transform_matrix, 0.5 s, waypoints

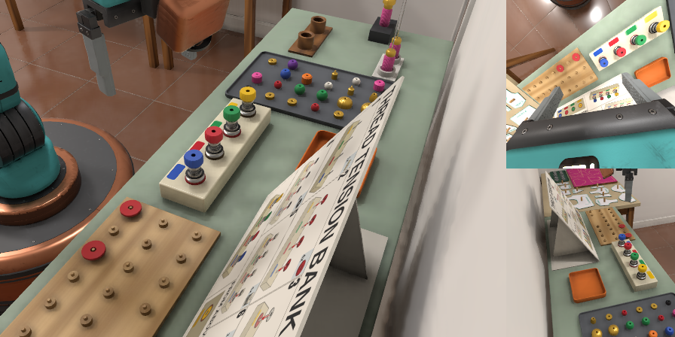R 650 47 245, 0 0 -100, 0 100 0, 110. Camera 1079 -226 536, -50 54 -68, 72 70 2
matrix: -1.000 0.000 -0.001 0.650 0.000 1.000 0.000 0.047 0.001 0.000 -1.000 0.245; gripper: 0.110

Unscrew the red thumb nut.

matrix: -0.960 0.279 -0.003 0.648 0.279 0.960 0.000 0.062 0.003 -0.001 -1.000 0.233; gripper: 0.043
